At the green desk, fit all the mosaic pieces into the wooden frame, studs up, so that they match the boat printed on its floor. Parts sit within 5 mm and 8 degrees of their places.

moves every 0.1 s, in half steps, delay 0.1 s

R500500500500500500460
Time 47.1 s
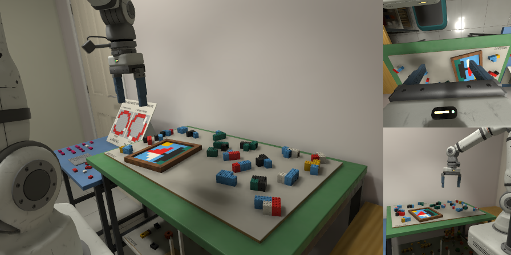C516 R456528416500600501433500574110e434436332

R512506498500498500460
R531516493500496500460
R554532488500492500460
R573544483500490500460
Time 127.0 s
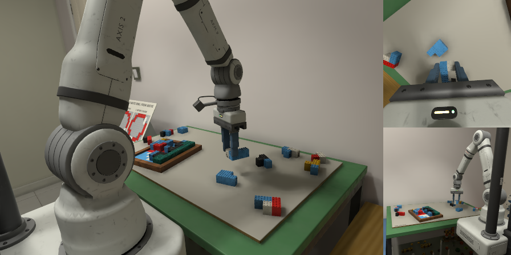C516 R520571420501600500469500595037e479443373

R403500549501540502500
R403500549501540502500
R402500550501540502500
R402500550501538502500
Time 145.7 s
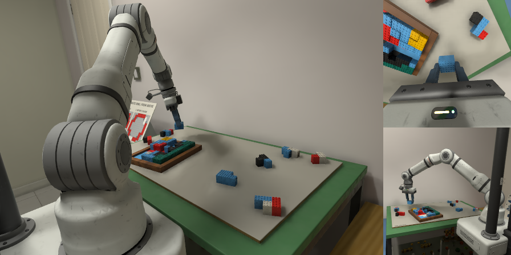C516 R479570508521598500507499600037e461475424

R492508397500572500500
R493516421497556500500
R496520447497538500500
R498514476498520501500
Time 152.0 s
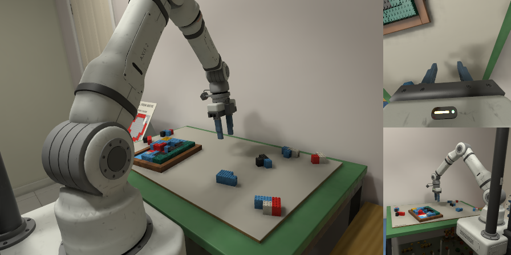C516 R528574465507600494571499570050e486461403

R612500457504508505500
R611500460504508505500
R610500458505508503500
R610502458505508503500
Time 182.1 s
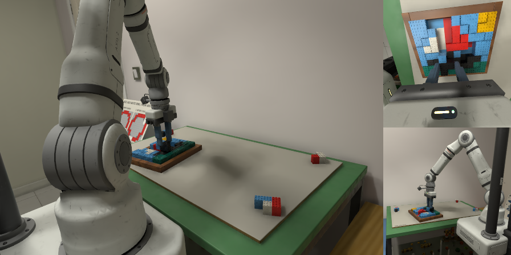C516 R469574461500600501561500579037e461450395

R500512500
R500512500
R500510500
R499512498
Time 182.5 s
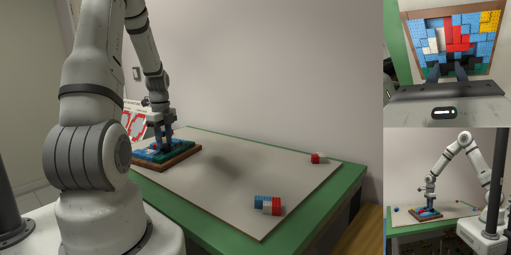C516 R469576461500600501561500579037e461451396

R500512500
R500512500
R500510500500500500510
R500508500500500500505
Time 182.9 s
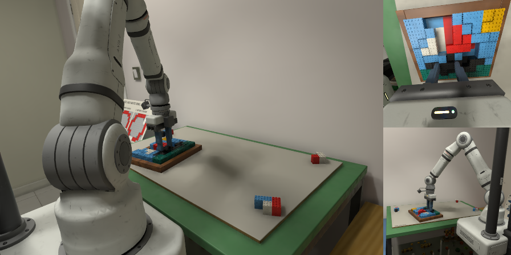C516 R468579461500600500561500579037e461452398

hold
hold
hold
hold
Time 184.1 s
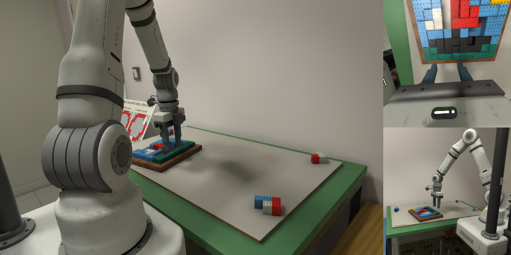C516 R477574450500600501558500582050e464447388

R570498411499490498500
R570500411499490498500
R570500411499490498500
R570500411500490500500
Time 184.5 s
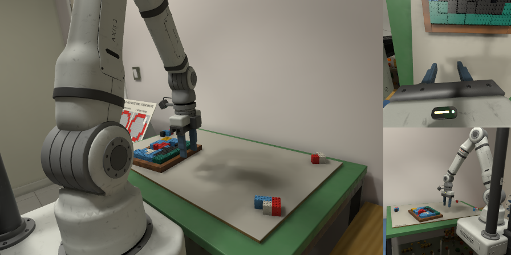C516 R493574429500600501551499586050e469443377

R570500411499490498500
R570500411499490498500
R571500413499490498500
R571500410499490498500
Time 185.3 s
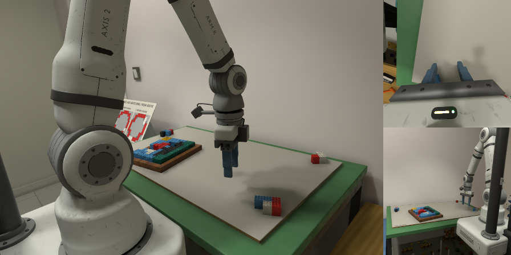C516 R522574393500600501539499592050e477440361

R569506417499490498500
R562510424499490498500
R548518441
R534522460497496500500
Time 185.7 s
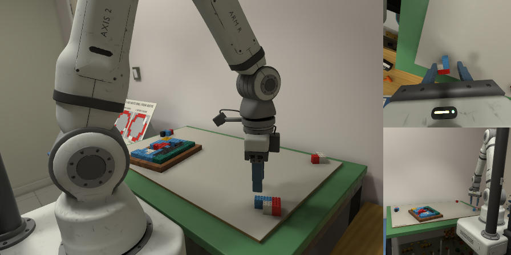C516 R534576376501600501532499595050e483441356

R518516481
R508506494
hold
hold
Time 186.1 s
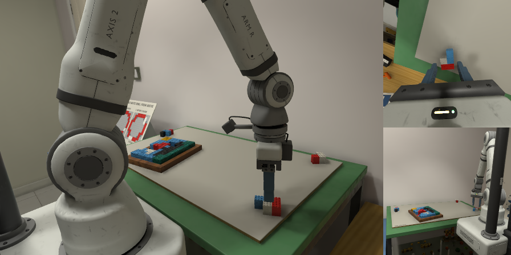C516 R538578372501600500531500595050e488442356

R500516500
R500530500
R500534500
R500526500
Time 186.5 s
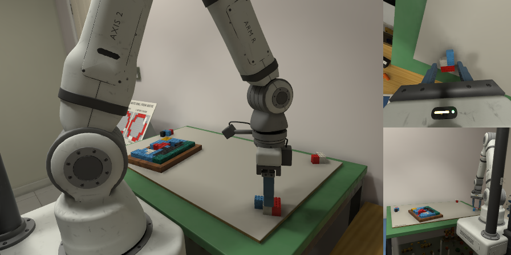C516 R538582372501600500531500595050e491444357

R500516500
R500508500
hold
hold
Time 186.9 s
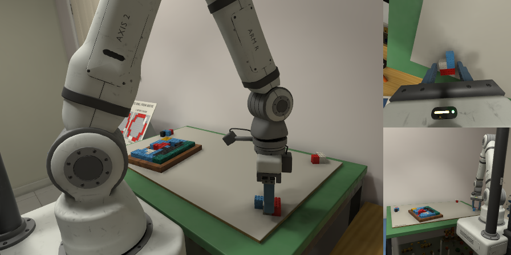C516 R538585372501600500531500595050e495445358

R500500500502498499480
hold
R500500500500500500500
hold
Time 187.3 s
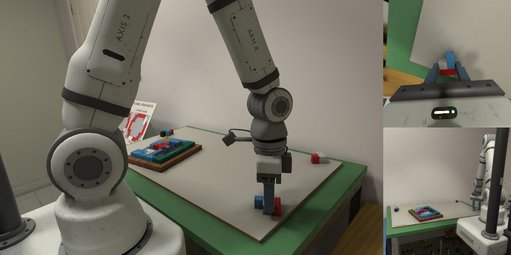C516 R538585372501600500530499595043e494445358

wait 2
R500496500
R500474500500500500490
R497452502
R484442515500494500500
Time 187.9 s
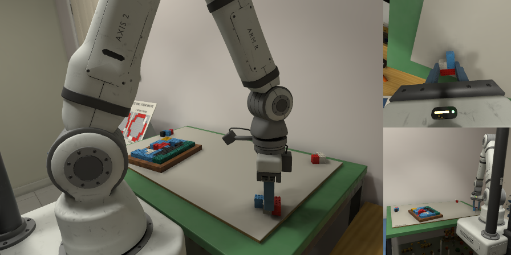C516 R538584372501600500531500595037e493445357

R468446533500488500500
R453458556500480500500
R439472572501474502500
R430486579501472502500
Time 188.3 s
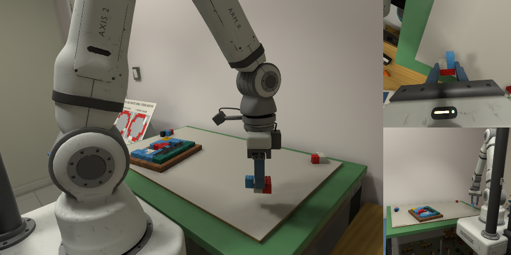C516 R532573379501600500523500597037e480440356

R425496583501470502500
R425500583501470502500
R427500584501470502500
R427500584501470502500
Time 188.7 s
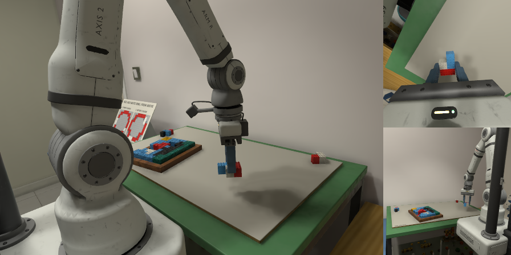C516 R519571393501600500505500600037e473439359

R427500584501470502500
R427500584501470502500
R427500584501470502500
R425502586501470502500
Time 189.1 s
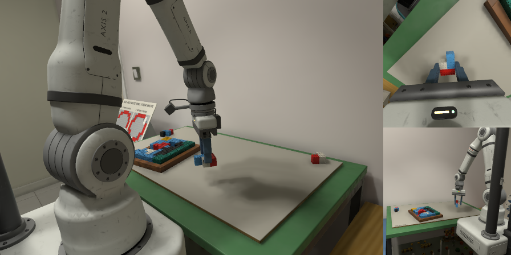C516 R503571413501600500482500598037e469439365

R426502587501470502500
R426502587500470500500
R427500584500470500500
R427500584501470502500
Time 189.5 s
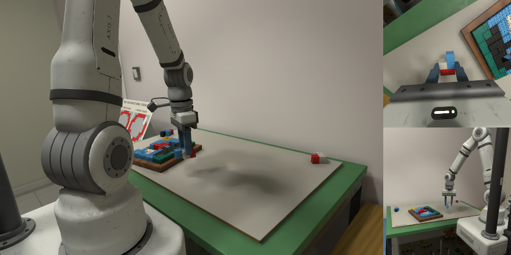C516 R488571430501600500462500592037e466441374

R427500584501470502500
R426502587501470502500
R426502587501470502500
R425502586501472502500
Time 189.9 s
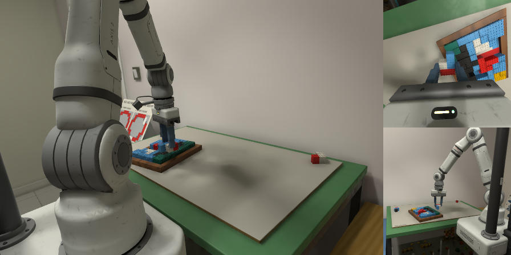C516 R472571447501600500443500582037e461444384

R427502584501472502500
R430506579501472502500
R438512573501474502500
R454518555500480500500
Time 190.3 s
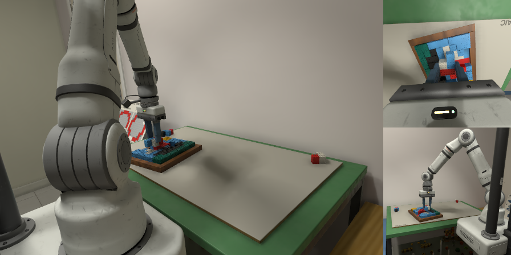C516 R457571464500600501428500569037e456450395

R468520536500488500500
R484514518501494502500
hold
hold
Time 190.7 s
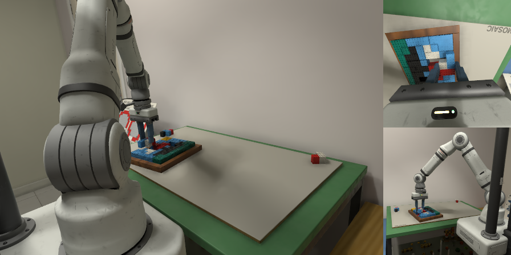C516 R450575472500600500421500561037e453455403

hold
hold
R500504500
R500508500502500499500
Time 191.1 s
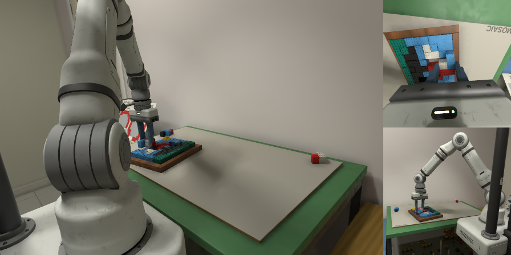C516 R450575473499600501421499561037e453455403

R500510500
R499510498
R500512497
R500512500
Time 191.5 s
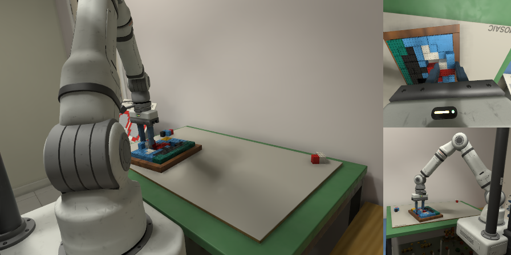C516 R450577473500600502421499561037e453455403

R500512500
R500512500
R500512500
R500512500
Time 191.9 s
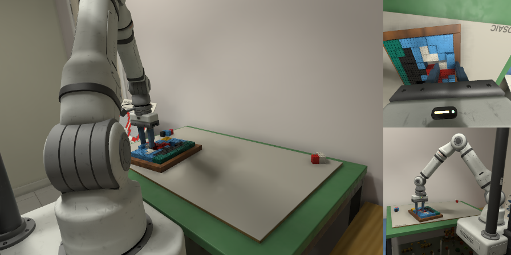C516 R450580473500600502421499561037e452456405

R500510500
R500510500500500500510
R500506500500500500505
hold
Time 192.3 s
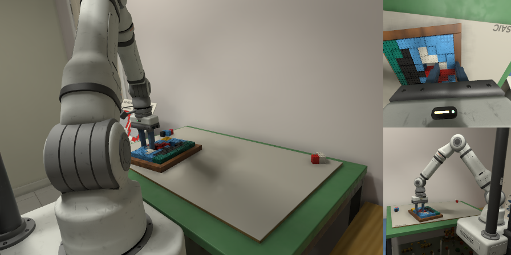C516 R450582473500600501421499561037e452457406

hold
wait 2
R500482500
R500464503
R503458520500498500500
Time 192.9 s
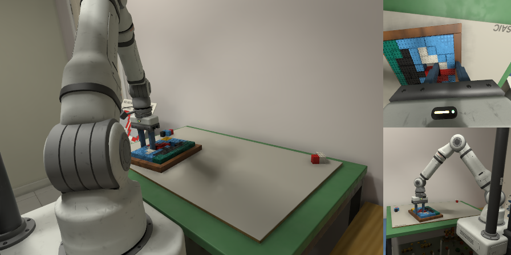C516 R450581473500600501421499561042e452457406

R508470542500498500508
R513482571500498500500
R517488589500496500500
R519492600
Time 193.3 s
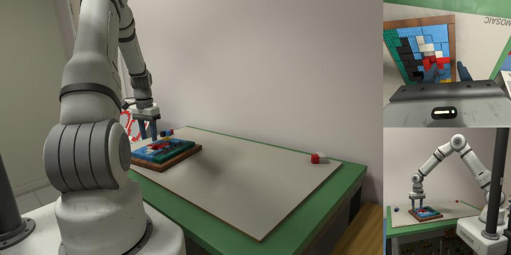C516 R451575481500600502420499560050e453458407

R520498605500496500500
R520502605500496500500
R520502605500496500500
R520500605500496500500
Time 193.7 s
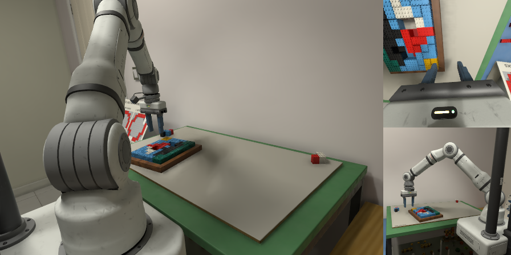C516 R455574501500600501418499558050e455470420

R520502605500496500500
R519506600502496499500
R516512590503496500500
R514518568
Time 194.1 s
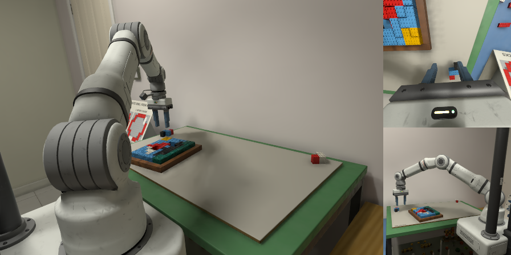C516 R460574522500600500417500555050e457489433

R509520547502498499500
R504514525502498499500
hold
hold
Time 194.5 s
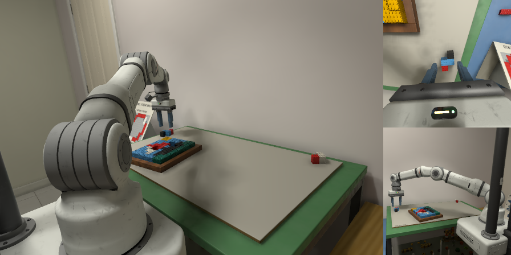C516 R461578533500600500416500554050e458507440

hold
R500512500
R500522500
R500526500
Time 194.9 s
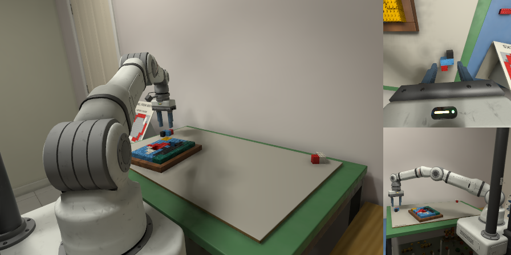C516 R462579533500600501416500554050e458507440

R500522500
R499514498
R499506498500500500480
R500502500
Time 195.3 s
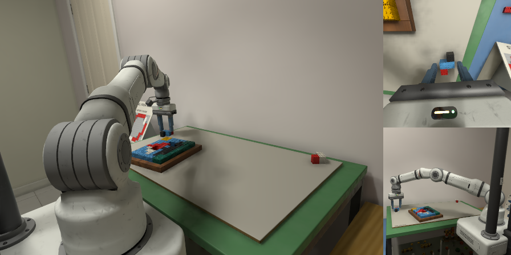C516 R462583533500600501416500554050e458508441

hold
hold
hold
hold
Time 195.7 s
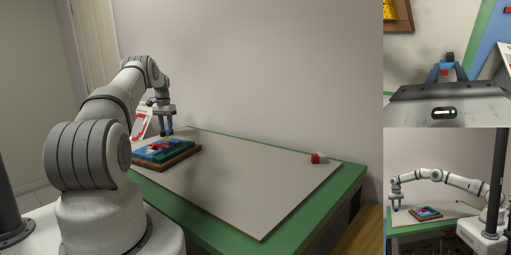C516 R462584533500600501416500554038e458509441

R500494500
R500474500
R500452497500498500490
R504440479500486500500
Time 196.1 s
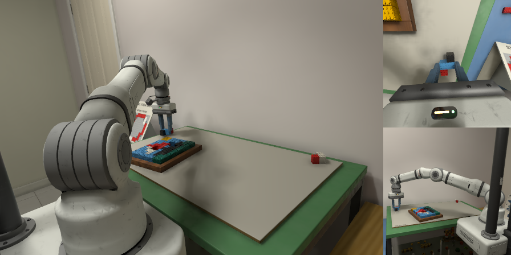C516 R462581533500600501416500554037e458508441

R509446457500470500500
R515456432500452500500
R517470412498438501500
R519484403498430501500
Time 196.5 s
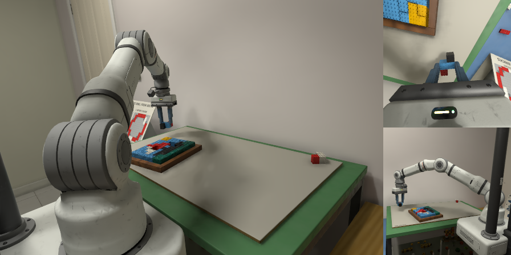C516 R464571523500600501405500531037e459492434

R520494400500426500500
R521498398499426498500
R521498398499426498500
R521500398497426500500
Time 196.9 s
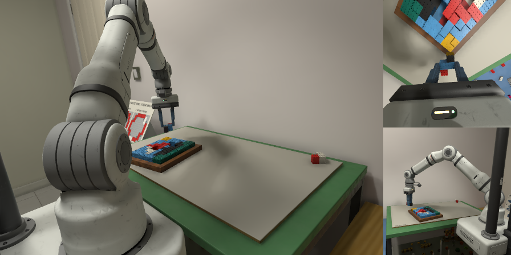C516 R468570503500600501402500480037e461471421

R521502401498426501500
R519506405500430500500
R517508415500436500500
R513516433499452498500
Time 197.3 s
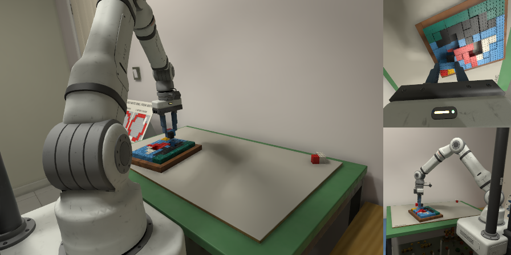C516 R472571483500600501424501435037e463459408

R511520456499468498500
R505514478499482498500
hold
hold
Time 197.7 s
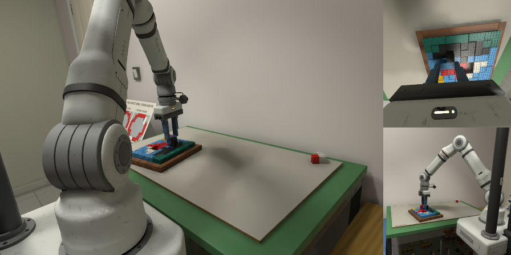C516 R474574475500600501439501421037e463456404

R498500501
hold
hold
R500502500
R500506500
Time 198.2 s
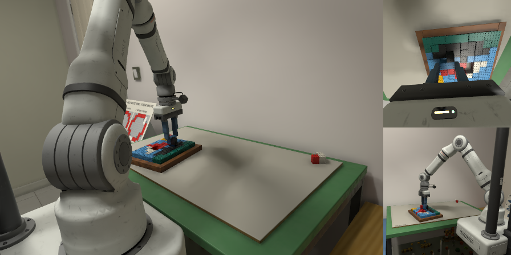C516 R474574475501600501439501421037e463456404

R500510500
R500512500
R500512500
R499512498
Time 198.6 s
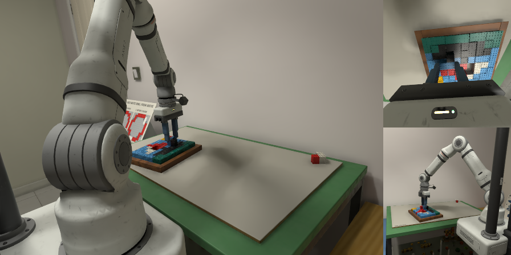C516 R474575475500600501439501421037e463457405

R500514500
R500512500
R500510500
R499510498
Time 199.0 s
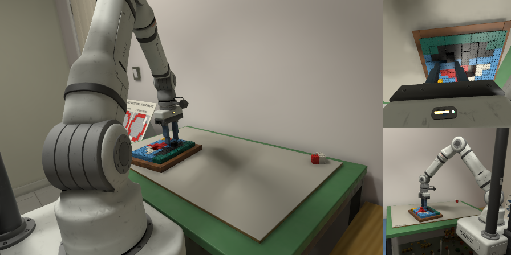C516 R474578475500600501439501421037e463458406

R499510498500500500510
R500506500500500500506
R500502500
hold
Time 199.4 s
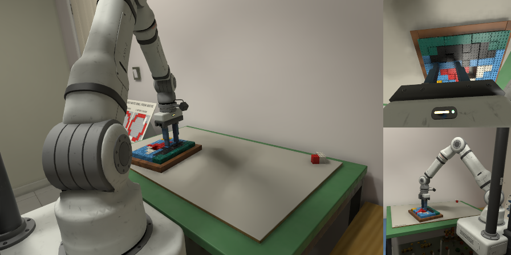C516 R473580475500600501439501421046e464458407

hold
hold
R500490500
R503480498
R521472491500506500500
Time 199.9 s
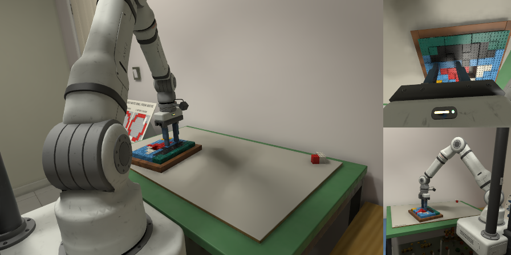C516 R473579475500600501439501421043e464458407

R545474482500512500507
R574480474501520502500
R595488465500524500500
R606494459500526500500
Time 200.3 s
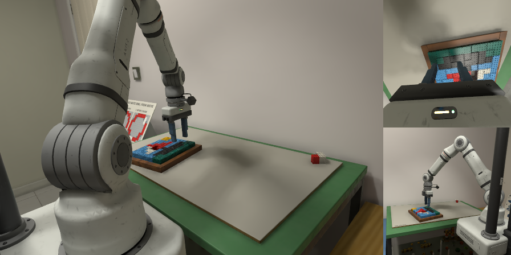C516 R482575472500600501433501426050e467455402

R609496457500528500500
R609498457500528500500
R610500458499528498500
R610500458499528498500
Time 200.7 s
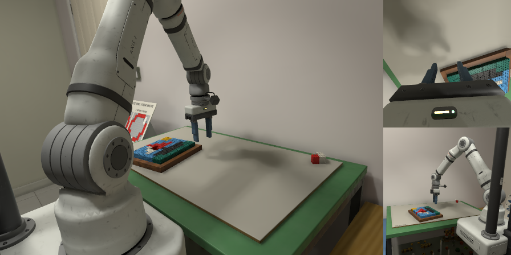C516 R504574463500600501420501440050e477454398

R610500458500528500500
R609500457500528500500
R610500458499528498500
R610500458499528498500
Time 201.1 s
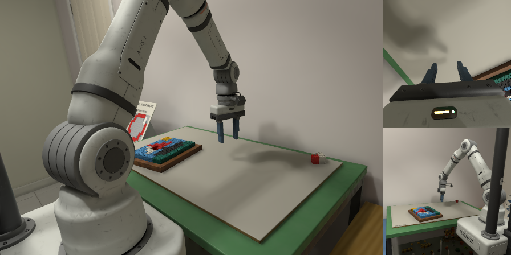C516 R529574454500600501409500459050e487456394

R610500458500528500500
R610500458500528500500
R607500458499528498500
R608500459499528498500
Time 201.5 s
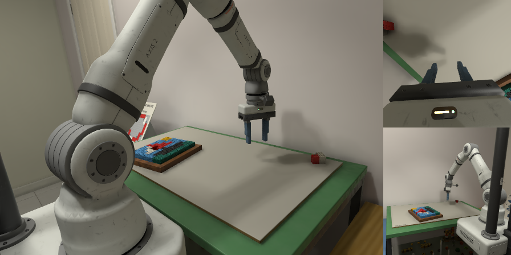C516 R552574445499600501402500478050e499459391

R609500457499528498500
R612500457502528499500
R608502459502528499500
R602506462500526500500
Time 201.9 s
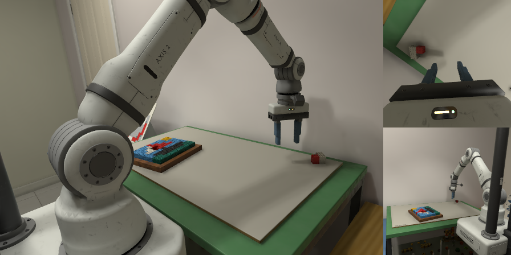C516 R571574437500600501400500496050e510465388

R592512465499522498500
R572518471499518498500
R548522480499512498500
R524514491500506500500
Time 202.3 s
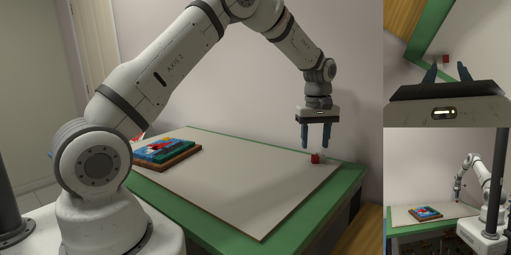C516 R591577429500600500401500513050e521473386

hold
hold
hold
R500500500
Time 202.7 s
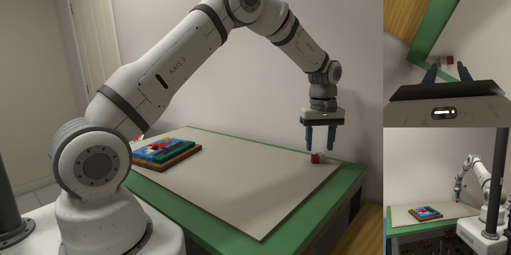C516 R593578429500600500401500515050e523476386

hold
R500506500
R500518500
R499528498
R499526498
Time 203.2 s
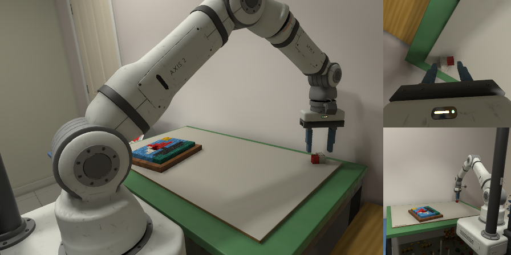C516 R593580429500600500401500515050e524477386

R500518500
R500508500
R500504500500498500480
hold
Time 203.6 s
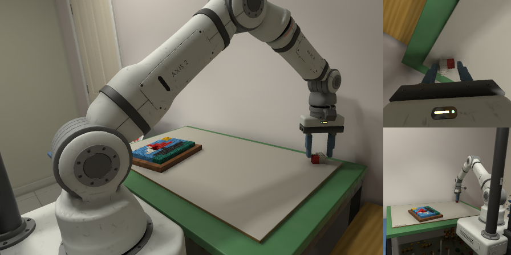C516 R593584429500600500401500515050e525478387

hold
hold
hold
hold
